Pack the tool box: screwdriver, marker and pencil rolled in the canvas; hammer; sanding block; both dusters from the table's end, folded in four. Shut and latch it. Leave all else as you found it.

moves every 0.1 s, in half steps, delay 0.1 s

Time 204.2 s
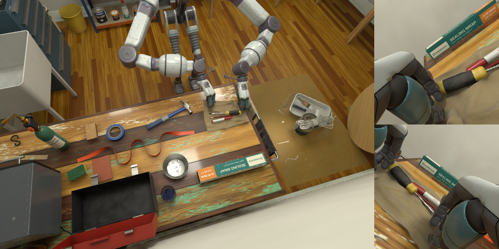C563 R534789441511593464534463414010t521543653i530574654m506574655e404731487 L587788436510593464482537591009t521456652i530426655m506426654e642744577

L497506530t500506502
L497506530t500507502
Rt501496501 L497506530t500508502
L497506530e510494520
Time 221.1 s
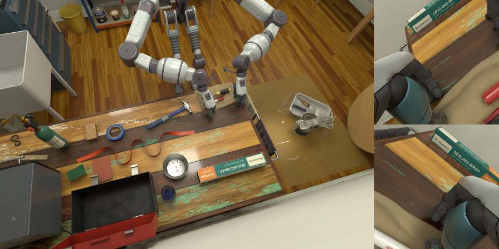C563 R532790428500600498541498409035t521530653i530586655m506586654e408722482 L580789452500600498477502597031t521467653i530416655m506416654e646730570

hold
L500506500
Rt500501500i500496499m500499500 Lt500499500i500501500m500502500
Rt500505500i500493499m500496500 Lt501496500i500504500m500505500
Lm500505500
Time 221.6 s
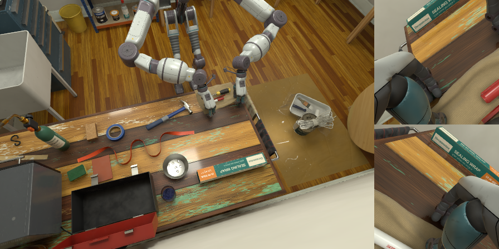C563 R532790428500600499541499409033t521531653i530583655m506585654e408722482 L580789452500600499477501597029t521467653i530417654m506417654e646730570

Ri500496500m500496500 Li500504500m500505500
Rt500504500i500497500m500496500 Lt500496500i500504500m500505500
Rt500504500i500496500m500496500 Li500504500m500505500
Rt500505500i500496500m500496500 Lt500496500i500504500m500505500
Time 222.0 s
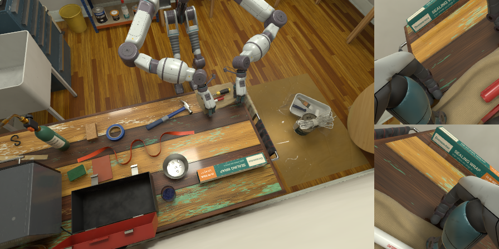C563 R532790428500600499541499409025t521533653i530577654m506580654e408722482 L580789452500600499477501597020t521464653i530422654m506424655e646730570

Rt500506500i500496500m500496500 Lt500495500i500504500m500505500
Rt500506499i500496500m500496500 Li500504500m500505500
Rt500507499i500496500m500495500 Lt500495500i500504500m500505500
Rt500507499i500496500m500495500 Lt500494500i500505500m500505500
